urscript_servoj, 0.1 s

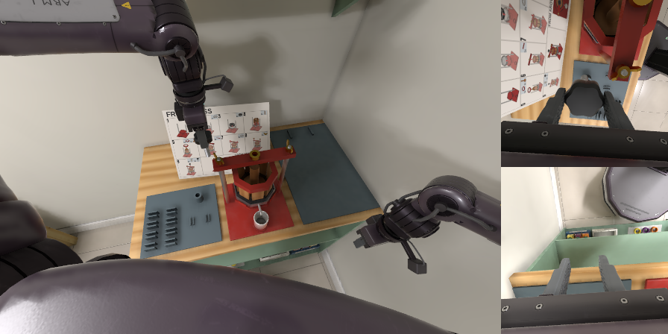R joints 63 76 -86 123 -74 -17 110, 338 -301 129, 0 0 -100, -41 91 0, 40. L joints 129 42 -124 105 -77 25 82, 479 224 339, 0 0 -100, -91 -42 0, 53. Torso joints 829. Base. Head 11 54. Camera 127 14 730, 57 11 -82, 19 -98 0
servoj([1.1063, 1.3216, -1.5026, 2.1390, -1.2966, -0.3007, 1.9213]) # right
rq_move(162) # right
servoj([2.2540, 0.7414, -2.1720, 1.8378, -1.3367, 0.4366, 1.4368]) # left
rq_move(132) # left
set_torso([0.829])
set_base([0.000, 0.000, 0.0000])
set_head([0.1961, 0.9496])

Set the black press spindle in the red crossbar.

servoj([1.1061, 1.3222, -1.5026, 2.1383, -1.2953, -0.3002, 1.9197]) # right
servoj([2.3558, 0.5858, -2.1998, 1.7576, -1.3152, 0.5918, 1.6387]) # left
rq_move(156) # left
set_base([0.000, 0.000, 0.0003])
